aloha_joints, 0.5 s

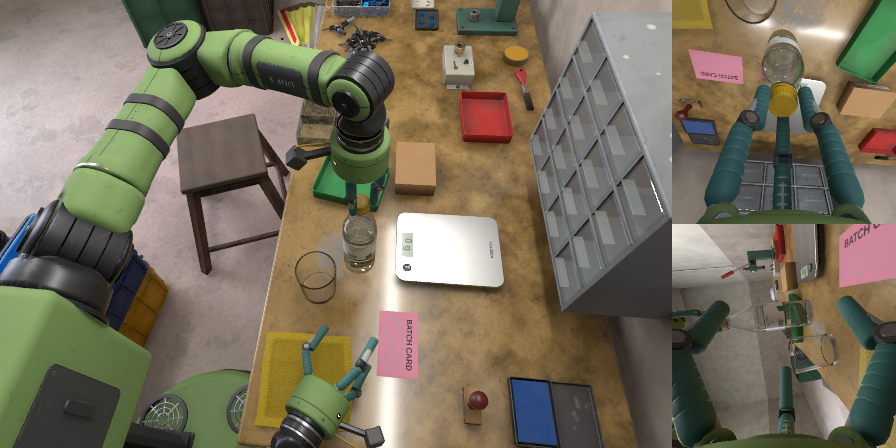R joints 5 1 -47 106 -145 33 30, 394 210 818, 42 89 -18, 39 -35 -85, 102. L joints -46 98 57 110 -81 99 -117, 385 412 946, -1 0 -100, -59 81 0, 31. Torso joints 638. Camera 414 13 1507, -10 52 -85, 99 10 -5
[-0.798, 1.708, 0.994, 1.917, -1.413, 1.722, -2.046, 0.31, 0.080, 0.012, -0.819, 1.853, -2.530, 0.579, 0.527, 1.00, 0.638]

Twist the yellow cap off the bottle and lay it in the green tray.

[-0.834, 1.903, 0.967, 1.947, -1.327, 1.589, -2.130, 0.00, 0.152, 0.072, -0.901, 1.850, -2.599, 0.522, 0.687, 1.00, 0.639]
